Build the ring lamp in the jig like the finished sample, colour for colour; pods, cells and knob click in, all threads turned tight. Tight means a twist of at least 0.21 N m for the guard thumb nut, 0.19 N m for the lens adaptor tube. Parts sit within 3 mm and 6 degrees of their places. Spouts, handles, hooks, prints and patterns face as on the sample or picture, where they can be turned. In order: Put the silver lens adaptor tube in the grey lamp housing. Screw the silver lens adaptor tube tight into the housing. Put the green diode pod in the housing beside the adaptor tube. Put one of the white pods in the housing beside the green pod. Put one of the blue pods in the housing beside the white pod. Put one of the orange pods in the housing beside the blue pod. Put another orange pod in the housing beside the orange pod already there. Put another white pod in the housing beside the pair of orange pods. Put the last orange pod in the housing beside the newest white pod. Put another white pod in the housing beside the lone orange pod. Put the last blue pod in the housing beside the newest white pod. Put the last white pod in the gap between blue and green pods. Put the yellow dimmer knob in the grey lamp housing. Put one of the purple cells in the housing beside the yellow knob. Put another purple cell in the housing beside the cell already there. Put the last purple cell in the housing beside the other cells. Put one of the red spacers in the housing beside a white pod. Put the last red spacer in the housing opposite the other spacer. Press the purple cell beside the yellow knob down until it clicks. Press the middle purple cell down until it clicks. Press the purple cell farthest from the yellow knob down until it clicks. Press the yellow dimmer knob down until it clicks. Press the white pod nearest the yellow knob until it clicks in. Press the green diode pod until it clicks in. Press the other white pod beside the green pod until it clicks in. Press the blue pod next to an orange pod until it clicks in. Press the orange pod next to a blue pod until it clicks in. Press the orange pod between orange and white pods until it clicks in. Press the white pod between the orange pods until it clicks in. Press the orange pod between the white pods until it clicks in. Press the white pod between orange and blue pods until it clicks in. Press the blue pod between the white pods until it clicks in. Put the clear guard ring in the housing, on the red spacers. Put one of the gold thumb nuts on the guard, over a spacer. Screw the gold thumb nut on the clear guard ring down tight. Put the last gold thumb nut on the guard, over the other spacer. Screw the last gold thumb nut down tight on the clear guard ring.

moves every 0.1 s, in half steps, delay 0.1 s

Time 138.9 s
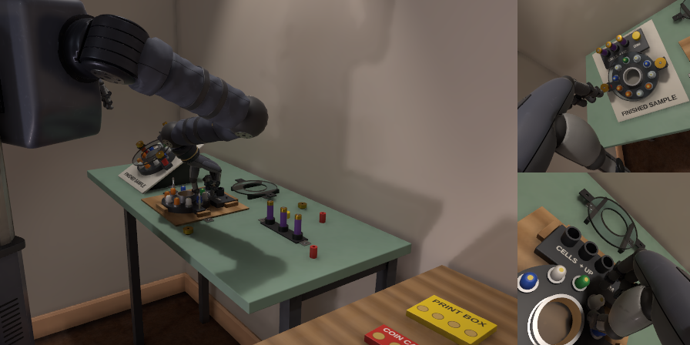C517 R456622598500600500578500563019t516523624i515571626m507543573r490540563l479539558e489551524 L366565634500600500434500425096t515512623i521394624m504394625r487393622l472396602e272524593

R517468494500498500500r500500502l500500501
R541456487500492500500r500500502
R572458478500482500500r500500502e558454447
R592470472500476503500e565448429
R600484470501474501500e557454419
